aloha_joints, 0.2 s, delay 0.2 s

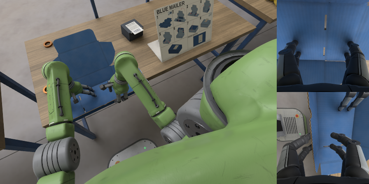R joints -11 -42 77 82 62 -134 66, 409 -80 868, 15 23 -96, 99 -2 15, 47, tips 18 -35 146, 18 29 146, -18 28 146, -18 -33 147. L joints -13 -14 81 32 43 -123 -35, 505 101 814, 1 0 -100, 1 100 0, 126, tips 19 75 147, 18 -75 146, -18 -74 146, -18 75 147. Torso joints 658. Base. Camera 82 -31 1485, 40 -22 -89, -48 -88 0
[-0.223, -0.237, 1.414, 0.561, 0.743, -2.150, -0.610, 1.00, 0.019, 0.075, 0.147, 0.018, -0.075, 0.146, -0.018, -0.074, 0.146, -0.018, 0.075, 0.147, -0.200, -0.738, 1.344, 1.438, 1.077, -2.340, 1.143, 0.38, 0.018, -0.035, 0.146, 0.018, 0.029, 0.146, -0.018, 0.028, 0.146, -0.018, -0.033, 0.147, 0.658, 0.000, 0.000, 0.000]

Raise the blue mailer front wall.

[-0.222, -0.239, 1.376, 0.571, 0.725, -2.110, -0.642, 0.94, 0.017, 0.070, 0.148, 0.018, -0.073, 0.147, -0.018, -0.075, 0.147, -0.018, 0.071, 0.148, -0.154, -0.498, 1.394, 1.089, 1.184, -2.433, 1.190, 0.31, 0.018, -0.032, 0.146, 0.018, 0.025, 0.146, -0.018, 0.025, 0.146, -0.018, -0.025, 0.145, 0.657, 0.000, 0.000, 0.000]
